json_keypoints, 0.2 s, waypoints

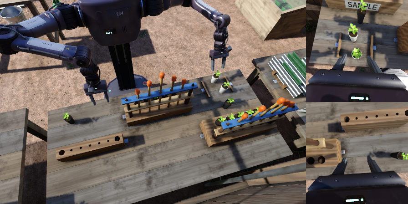R 429 -167 932, 34 0 -94, 0 -100 0, 63. L 332 606 873, 50 0 -87, 0 -100 0, 64. Base. Camera 944 -15 1780, -46 13 -88, 26 97 1
{"right": {"points": [387.6, -166.7, 1044.4, 428.9, -124.9, 931.7, 428.9, -208.4, 931.7]}, "left": {"points": [271.6, 606.1, 976.6, 331.6, 563.9, 872.8, 331.8, 647.9, 872.7]}, "base": [0.0, 0.0, 0.000]}

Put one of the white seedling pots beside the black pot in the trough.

{"right": {"points": [387.5, -166.7, 1044.2, 428.8, -124.8, 931.6, 428.8, -208.3, 931.5]}, "left": {"points": [276.7, 606.2, 962.6, 336.6, 564.1, 858.7, 336.8, 648.1, 858.7]}, "base": [0.0, -0.1, 0.000]}
